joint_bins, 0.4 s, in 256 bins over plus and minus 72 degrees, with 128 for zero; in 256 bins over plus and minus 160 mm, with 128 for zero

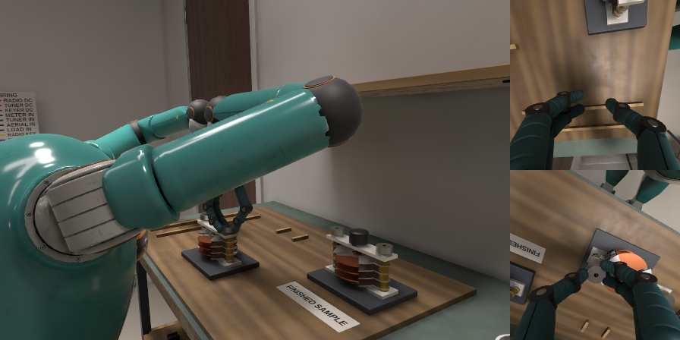R joints 130 53 -73 124 112 -89 -19, 350 -41 117, 0 0 -100, -48 88 0, 16, tips 0 -17 145, 12 15 146, -12 17 146. L joints 109 82 -55 126 -70 100 -116, 398 218 124, 0 1 -100, -99 13 0, 29, tips 0 24 146, 12 -23 147, -12 -22 147. Torso joints 381. Base. Camera 40 -736 346, 47 87 -15, 87 -48 -4

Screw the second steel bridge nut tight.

136 130 117 128 131 136 213 3 128 128 128 128 128 128 128 128 128 128 128 128 128 128 128 128 59 128 128 128 128 128 128 128 128 128 129 128 128 128
